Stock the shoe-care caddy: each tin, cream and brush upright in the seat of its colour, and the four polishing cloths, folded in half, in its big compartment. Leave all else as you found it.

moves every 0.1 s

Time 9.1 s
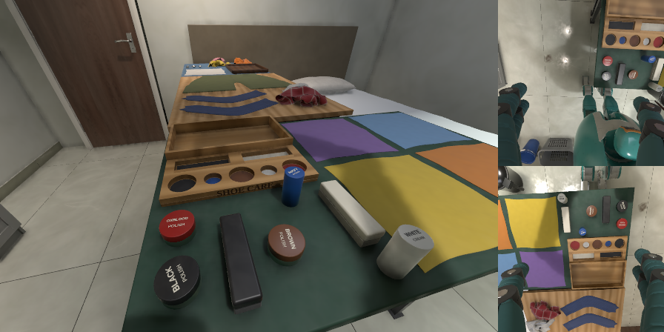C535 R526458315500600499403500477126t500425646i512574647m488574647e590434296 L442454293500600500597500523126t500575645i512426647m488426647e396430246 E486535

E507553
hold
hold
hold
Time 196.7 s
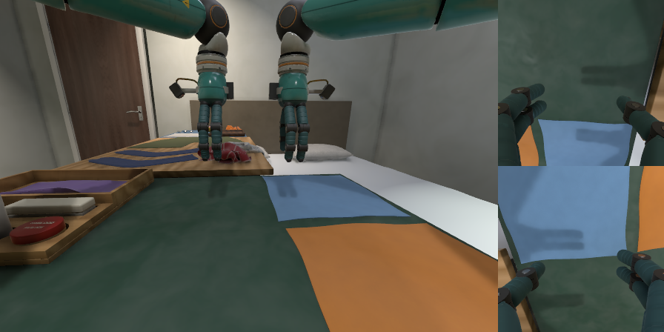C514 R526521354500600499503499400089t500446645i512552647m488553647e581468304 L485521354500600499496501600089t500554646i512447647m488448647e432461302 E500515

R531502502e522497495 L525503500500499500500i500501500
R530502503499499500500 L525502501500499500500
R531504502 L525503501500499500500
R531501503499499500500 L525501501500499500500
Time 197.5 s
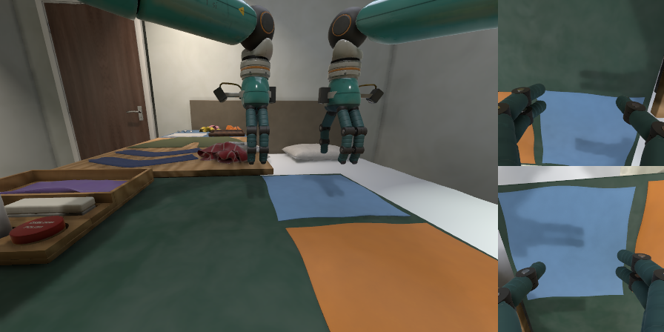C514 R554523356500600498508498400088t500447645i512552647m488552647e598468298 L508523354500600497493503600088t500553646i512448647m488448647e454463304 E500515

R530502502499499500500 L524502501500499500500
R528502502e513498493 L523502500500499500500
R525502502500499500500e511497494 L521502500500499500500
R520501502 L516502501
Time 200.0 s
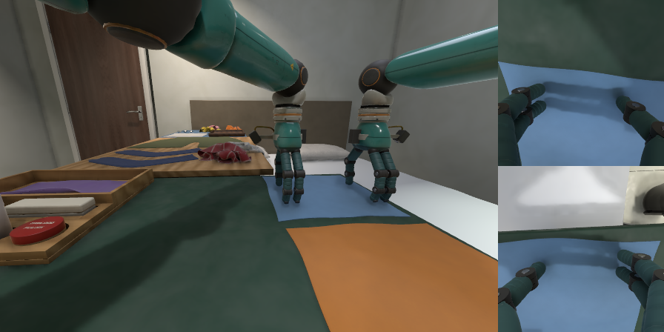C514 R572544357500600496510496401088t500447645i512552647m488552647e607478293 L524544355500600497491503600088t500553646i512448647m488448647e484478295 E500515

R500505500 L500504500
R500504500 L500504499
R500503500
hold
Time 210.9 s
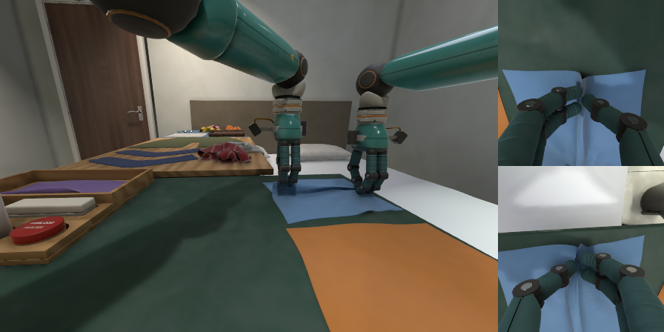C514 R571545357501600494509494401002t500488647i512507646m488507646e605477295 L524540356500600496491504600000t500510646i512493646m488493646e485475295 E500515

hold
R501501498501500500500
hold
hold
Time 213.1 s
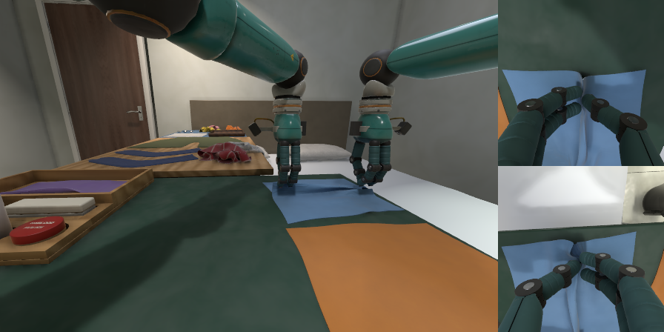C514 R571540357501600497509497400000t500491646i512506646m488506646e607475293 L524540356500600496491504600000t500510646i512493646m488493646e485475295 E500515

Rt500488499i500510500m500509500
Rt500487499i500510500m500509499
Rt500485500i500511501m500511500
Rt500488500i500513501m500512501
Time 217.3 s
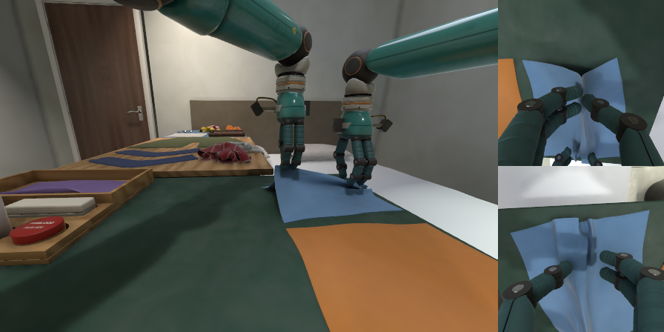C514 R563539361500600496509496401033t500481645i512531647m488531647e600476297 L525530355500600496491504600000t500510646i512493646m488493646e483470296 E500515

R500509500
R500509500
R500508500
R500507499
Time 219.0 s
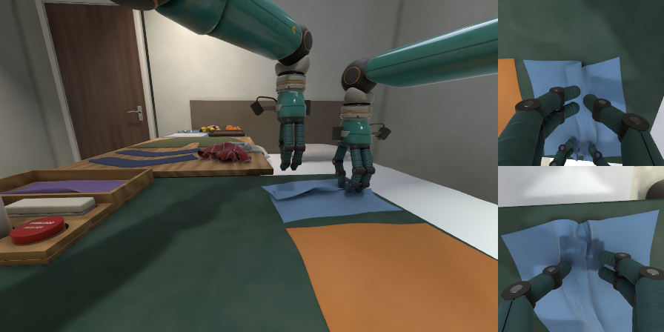C514 R563542360500600497509497401032t500479645i512528647m488528647e600477297 L525529355500600496491504600008t500514646i512489646m488489646e481469296 E500515

R502480498i500494500m500495500 L500497498
R502480496m500495500 L499496496i500495500
R503482493t500503499i500498499m500498499 L500496493
R505486485t500499500i500499500m500498500 L500497486
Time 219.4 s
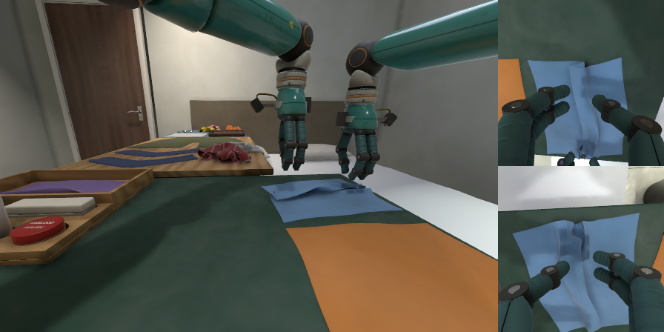C514 R564534359500600497509497400028t500478645i512523647m488523646e602473296 L525528353500600497491504600027t500523646i512478647m488478647e476468299 E500515

R507490476t500499500 L501497477e472490511
R509492468 L501497470
R510491464500500500500 L501496466500500500500
R510491463 L501497465
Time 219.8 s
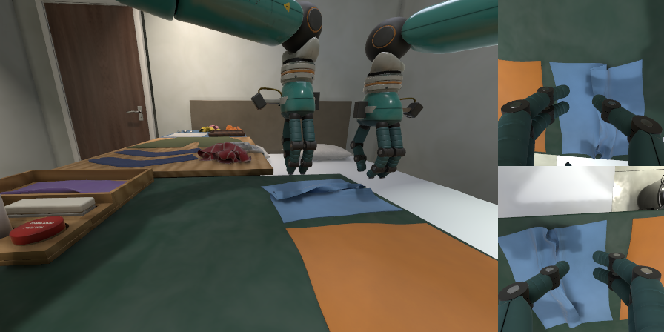C514 R567530348500600497509497400028t500477645i512522647m488522646e614470288 L526527344501600497491503600028t500523646i512478647m488478647e463464302 E500515

R510491464 L502497466
R510492466e522488478 L502497469
R509493469 L501497472
R507494475 L501497476
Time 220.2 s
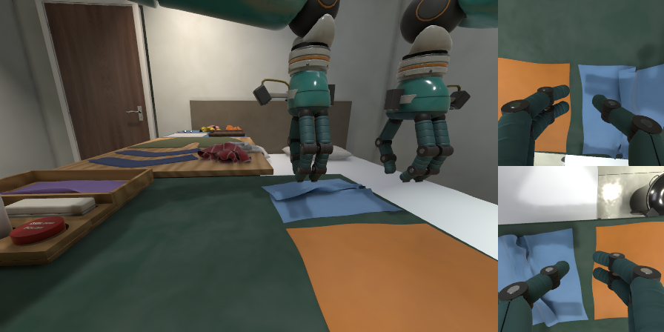C514 R572526332500600497509497400028t500477645i512522647m488522646e624466279 L527525328501600497491503600028t500523646i512478647m488478647e457461303 E500515

R505496479 L501498481
R504496485 L501499487500500501500
R503497490 L501500491
L500500495
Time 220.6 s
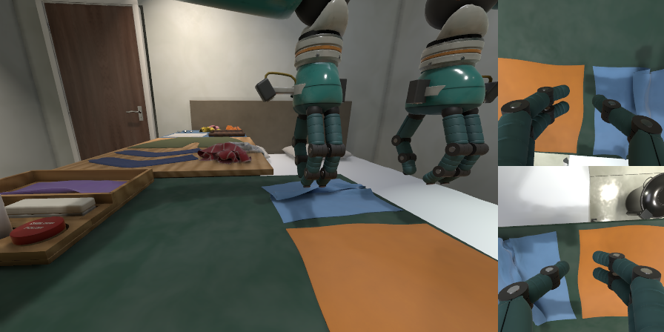C514 R574525325500600497509497400028t500477645i512522647m488522646e628464274 L527525322500600497491503600028t500523646i512478647m488478647e456460303 E500515

hold
R500500500
hold
B499500500
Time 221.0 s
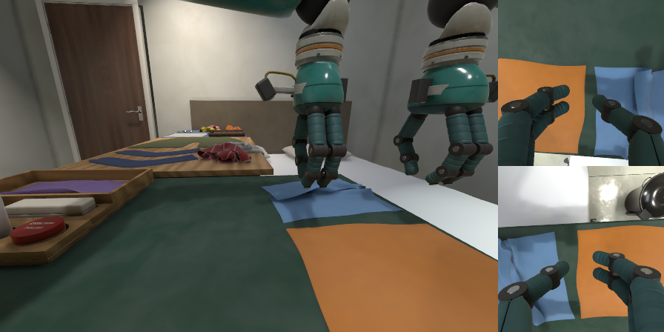C514 R574524324500600497509497400028t500477645i512522647m488522646e628464274 L527525321500600497491503600028t500523646i512478647m488478647e456460303 E500515

B491500500
B476498500
B461497500
B450496500
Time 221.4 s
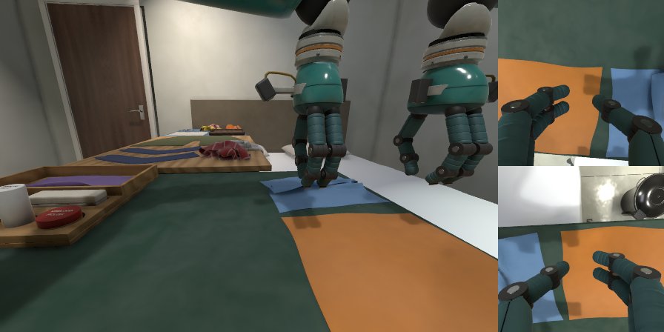C515 R570522319500600496509496400028t500477645i512522647m488522646e623461271 L522522316500600496491504600028t500523646i512478647m488478647e451458301 E500515

L501498497 B447496500
B452496500
B463497500
B478499500
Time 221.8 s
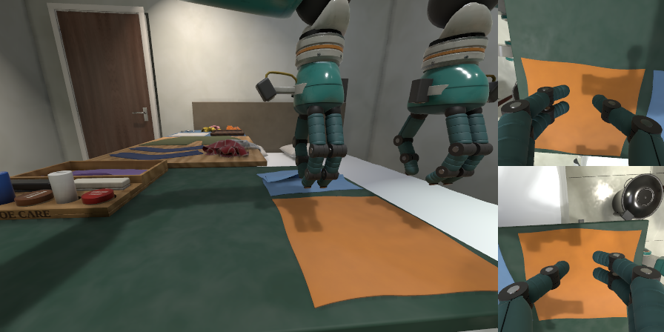C516 R571523318500600497507497400028t500477645i512522647m488522646e624463268 L524523316500600497493503600028t500523646i512478647m488478647e452459301 E500515

hold
hold
hold
hold
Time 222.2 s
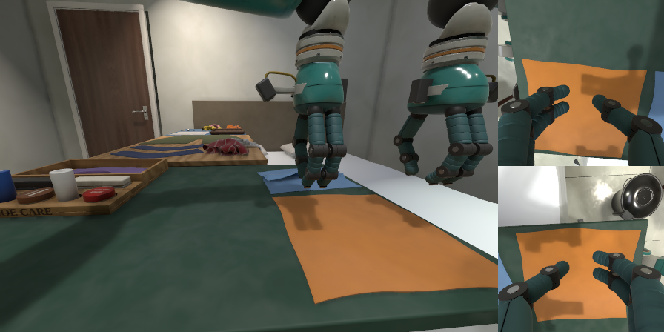C516 R571523319500600496507496400028t500477645i512522647m488522646e624462267 L524524317500600497493503600028t500523646i512478647m488478647e452459300 E500515

hold
hold
hold
hold
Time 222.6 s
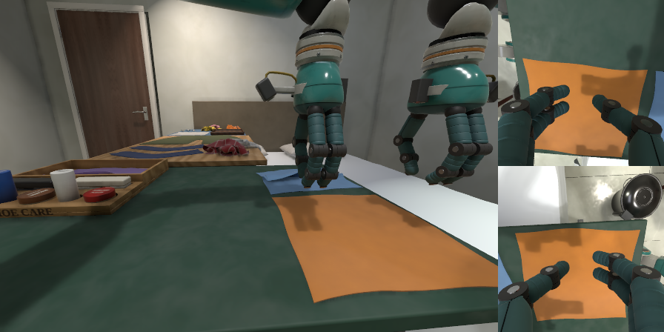C516 R571523319500600497507497400028t500477645i512522647m488522646e624462267 L524523317500600497493503600028t500523646i512478647m488478647e452459301 E500515

hold
R500504500 L500504500
R500509500 L500509501
R500514500 L500513501
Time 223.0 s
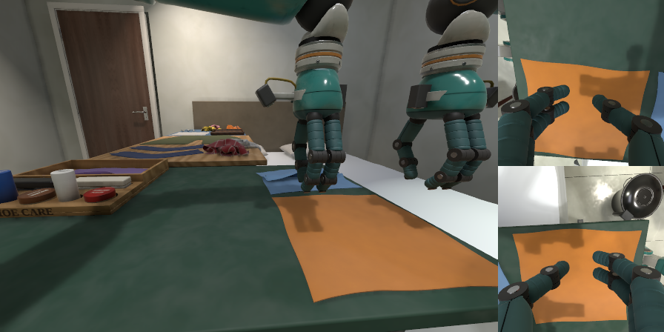C516 R571526319500600496507496400028t500477645i512522647m488522646e624463268 L524526318500600497493503600028t500523646i512478647m488478647e452460301 E500515

R500516500501500500500 L501516502501500500500
R501520500 L501520502
R501523500501500500500 L501522501
R501521501 L501521501501500500500
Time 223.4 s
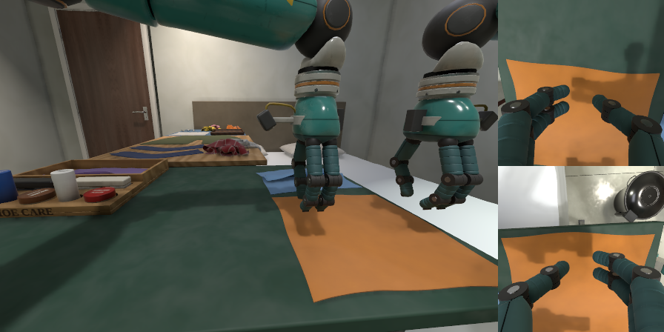C516 R571535319500600498507498400028t500477645i512522647m488522646e624467268 L524534318500600498493502600028t500523646i512478647m488478647e453464301 E500515

R500518501501500500500 L501518501
R500514500 L500514501
R500512500 L500512501
R500510500 L500511500
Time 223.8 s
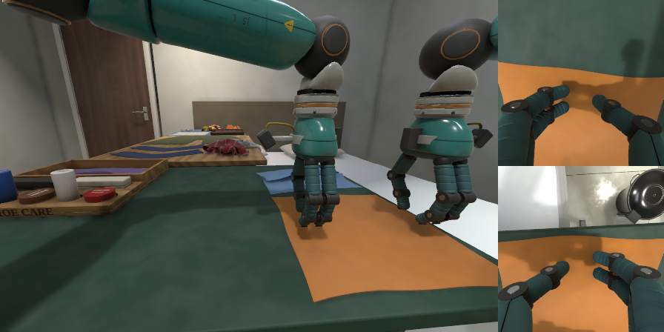C516 R571540319500600498507498400028t500477645i512522647m488522646e624469268 L524540319500600498493502600028t500523646i512478647m488478647e453468301 E500515

R500510500 L500510500
R500509500 L500508500
R500506500 L500506500
R500504500 L500505500
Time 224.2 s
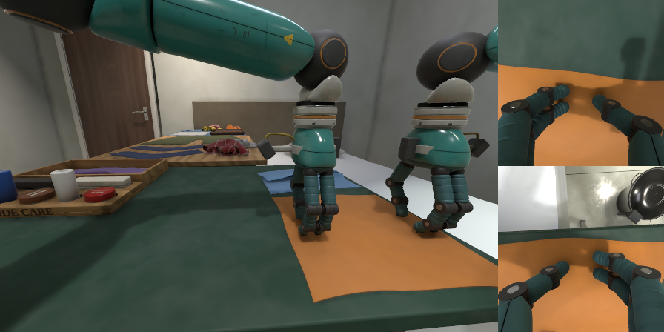C516 R571544319500600498507498400028t500477645i512522647m488522646e624471268 L524544319500600498493502600028t500523646i512478647m488478647e454470301 E500515

R500504500 L500504500
R500503500 L500503500
Lt500501500
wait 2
Lt500486500i500512499m500512499
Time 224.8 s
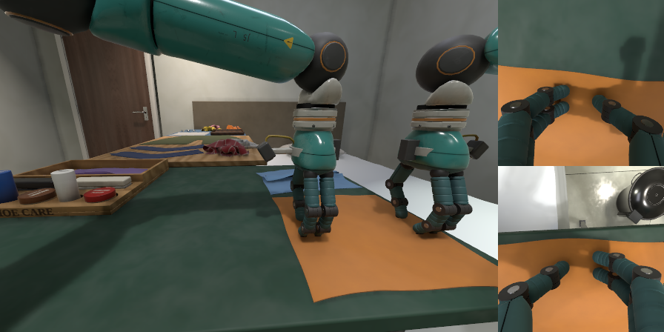C516 R571544319500600498507498400028t500477645i512522646m488522646e624472268 L524544319500600499493501600027t500523645i512478647m488478647e454470301 E500515

L500502500
Lt500486499i500512499m500512499
Li500510498m500511498
hold
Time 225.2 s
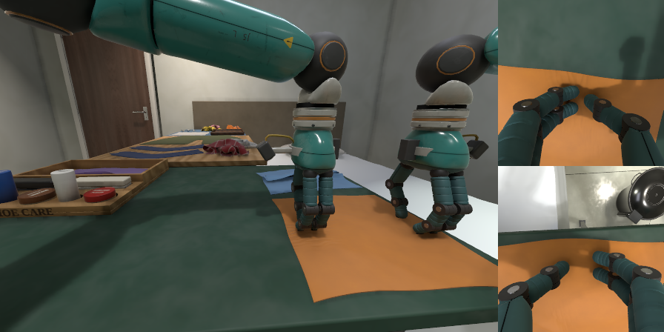C516 R571544319500600498507498400028t500477645i512522646m488522646e624472268 L524544319500600499493501600004t500512646i512491646m488491646e454470301 E500515

Ri500499500
Lm500502499
hold
Li500501500
Lt500497499
hold
Rm500499501
Rt500508500i500491500m500491500
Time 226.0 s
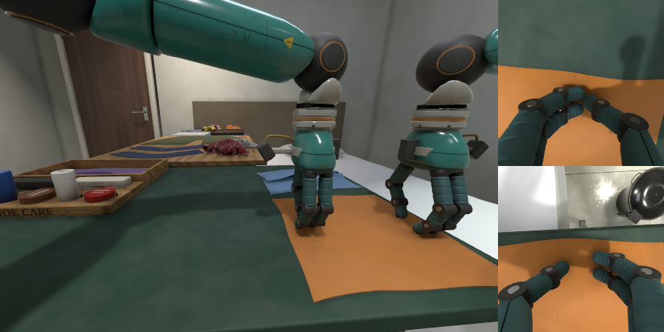C516 R571544319500600498507498400028t500477645i512522646m488522647e624472268 L524544319500600499493501600000t500510645i512496644m488496644e454470301 E500515

Rt500513500i500489499m500489499
Rt500513500i500488499m500488499
Rt500510500i500487498m500487498
Rt500506499i500489498m500490498
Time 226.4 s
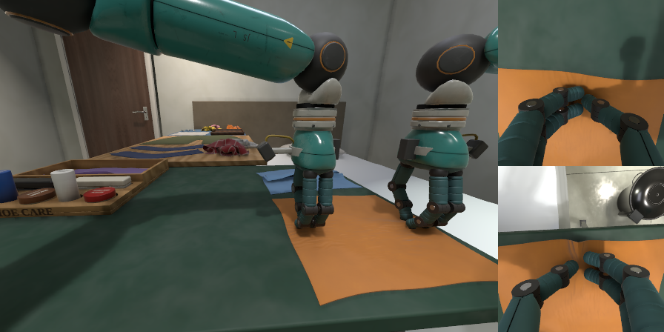C516 R571544320500600499507499400003t500489646i512510646m488509646e624471268 L524544319500600499493501600000t500509645i512496644m488496644e454470301 E500515

hold
hold
hold
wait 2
R500500498 L500499498
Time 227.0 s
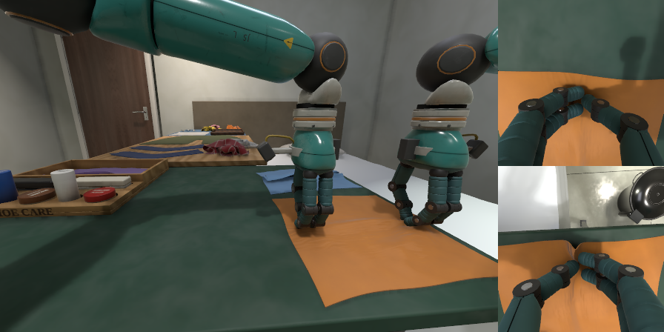C516 R571544320500600499507499400000t500489646i512505645m488507645e624471268 L524544319500600499493501600000t500509645i512496644m488496644e454470301 E500515

R500498498 L500496498
R500496499 L500494500
R501494500 L500493500
R500494500 L500494500
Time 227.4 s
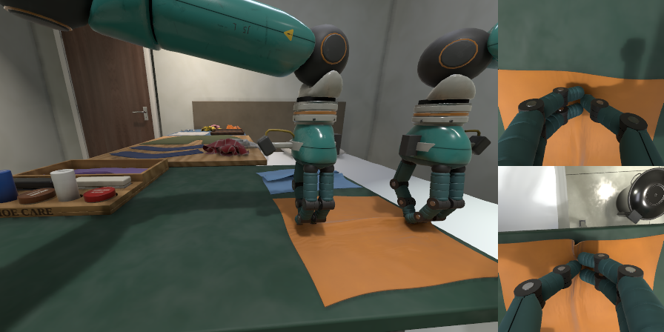C516 R571542319500600498507498400000t500491645i512504645m488505645e624471268 L524542319500600498493502600000t500508645i512496644m488496644e454469301 E500515

R500494500 L500494500
R500495500 L500494500
R500495500 L500495500
L500497500
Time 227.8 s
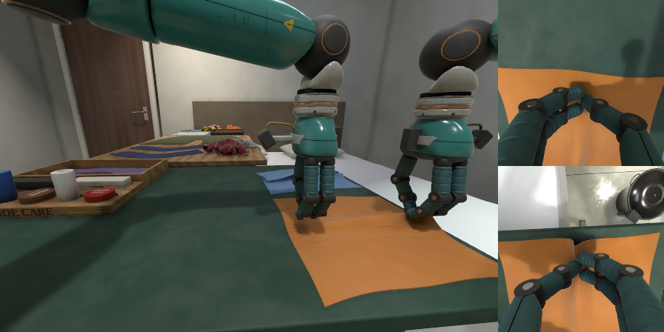C516 R571540319500600498507498400000t500492645i512504645m488505645e624470268 L524540319500600498493502600000t500508645i512496644m488496644e453468301 E500515

hold
hold
hold
Lt500514500i500489501m500489501
Lt500514501m500488502
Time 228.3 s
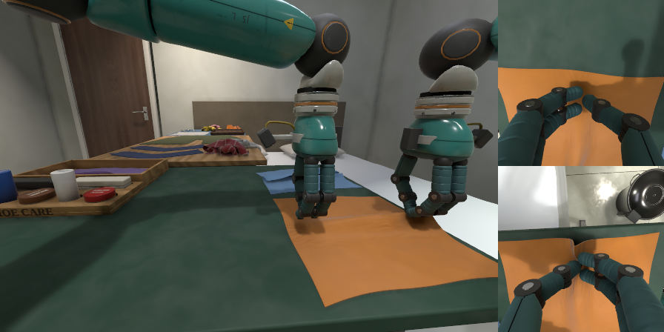C516 R571540319500600498507498400000t500492645i512504645m488505645e624470268 L524539319500600498493502600005t500514645i512491645m488492645e453468301 E500515

Lt500515501i500489502m500488502
Lt500517501i500487502m500487502
Lt500517500i500487501m500487501
Lt500514500i500487501m500487501
